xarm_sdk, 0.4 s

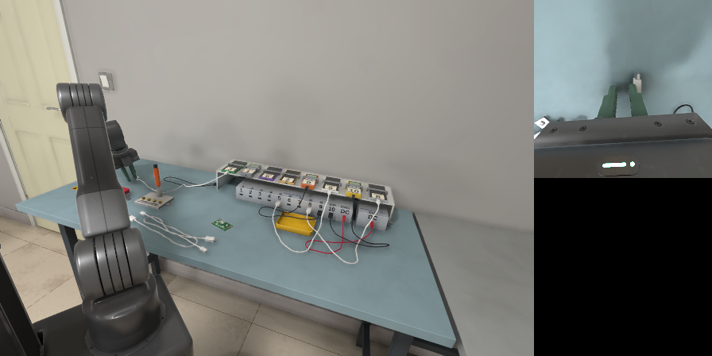R 215 679 21, 20 8 -98, 95 21 22, 19. Base. Camera 44 -508 505, 57 72 -40, 80 -60 5
arm.set_servo_cartesian([215.0, 678.6, 21.2, 167.6, -2.0, 102.8])
arm.set_gripper_position(143)
base.move(0.0, 0.0, 0.0)

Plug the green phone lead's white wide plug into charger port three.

arm.set_servo_cartesian([227.8, 681.0, 20.1, 167.5, -2.1, 102.8])
base.move(0.1, 0.1, 0.0)
